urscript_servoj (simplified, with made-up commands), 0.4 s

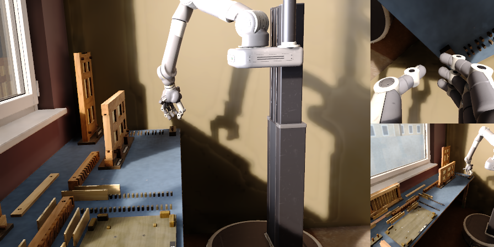R joints 47 61 16 109 103 -42 -81, 423 -354 142, -13 -37 -92, 74 -65 16, 25, tips 0 -25 176, 30 23 178, 0 23 178, -30 23 178. Torso joints 982. Base. Camera 423 1704 529, -2 -98 -21, -100 3 -4
servoj([0.8136, 1.0604, 0.2822, 1.9085, 1.7943, -0.7268, -1.4154])
rq_move(214)
set_thumb([0.000, -0.025, 0.176])
set_index([0.030, 0.023, 0.178])
set_middle([0.000, 0.023, 0.178])
set_ring([-0.030, 0.023, 0.178])
set_torso([0.982])
set_base([0.000, 0.000, 0.0000])

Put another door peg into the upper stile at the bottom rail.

servoj([1.0720, 1.2213, 0.4238, 1.5953, 2.0574, -0.7584, -2.0127])
set_base([0.000, 0.000, -0.0001])
